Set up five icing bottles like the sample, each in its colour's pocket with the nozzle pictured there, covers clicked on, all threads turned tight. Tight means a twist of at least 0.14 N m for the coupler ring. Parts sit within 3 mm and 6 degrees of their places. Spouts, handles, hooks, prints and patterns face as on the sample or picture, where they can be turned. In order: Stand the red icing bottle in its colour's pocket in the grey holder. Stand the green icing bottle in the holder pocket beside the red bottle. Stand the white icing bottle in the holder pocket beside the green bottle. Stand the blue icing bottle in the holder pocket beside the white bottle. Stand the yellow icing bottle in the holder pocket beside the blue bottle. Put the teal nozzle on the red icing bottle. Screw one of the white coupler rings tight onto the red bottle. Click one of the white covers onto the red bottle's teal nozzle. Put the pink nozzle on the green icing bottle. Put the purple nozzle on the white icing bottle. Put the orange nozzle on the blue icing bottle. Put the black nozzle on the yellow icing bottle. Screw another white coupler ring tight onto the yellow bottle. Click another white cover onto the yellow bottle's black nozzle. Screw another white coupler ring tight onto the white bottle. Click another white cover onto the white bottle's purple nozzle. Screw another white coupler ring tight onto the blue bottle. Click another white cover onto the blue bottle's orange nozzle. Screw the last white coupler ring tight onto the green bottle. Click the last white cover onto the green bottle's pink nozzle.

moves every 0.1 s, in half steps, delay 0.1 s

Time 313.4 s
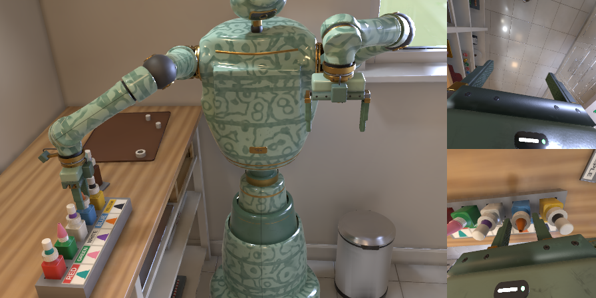C530 R389690523500600500492500600044e450608552 L557630494500600501599500488110e603590547

R502498499498466501500
hold
hold
R499500503500502500486
hold
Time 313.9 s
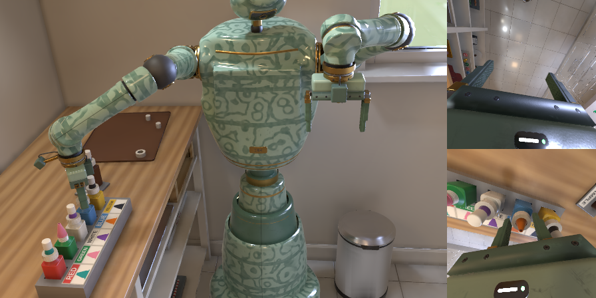C530 R389690523500600500463500593044e450608552 L557630494500600501599500488110e603590547

hold
hold
R500498500500506500500
R500500500500534500494
R499500503500566500500
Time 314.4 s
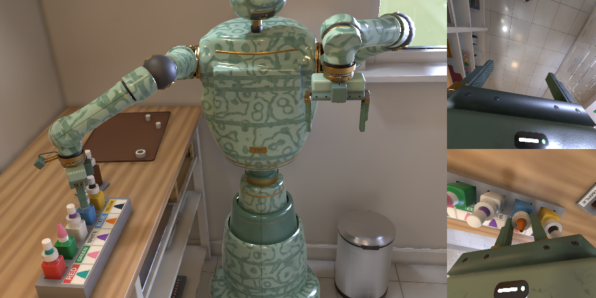C530 R389690523500600500465500594035e450609551 L557630494500600501599500488110e603590547

R499500503500590500500e498498501 Le498500501
R499500503500604500500
R498500501501608497500
R500500500501610497500
R501500502502610499500e499500498
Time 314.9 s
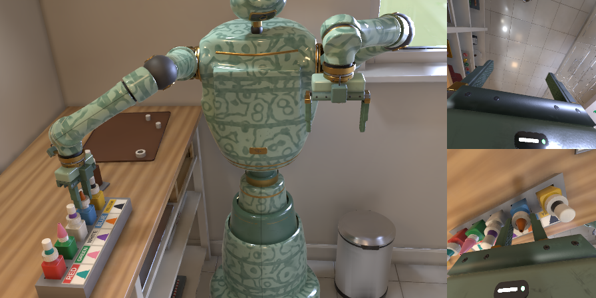C530 R389690523500600500546500589035e450609551 L557630494500600501599500488110e603590548

R501500502500610500500
R501500502499610498500
R501500502501610497500
R501500502501610497500
R501500502501608497500e501498502
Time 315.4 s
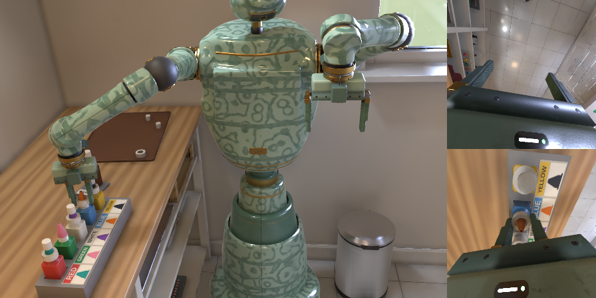C530 R389691523500600500600500505035e451610551 L557630494500600501599500488110e603590548

R501500502501608497500
R501500502501610497500
R501500502501610497500e496496502
R501500502499610498500
R501500502499610498500
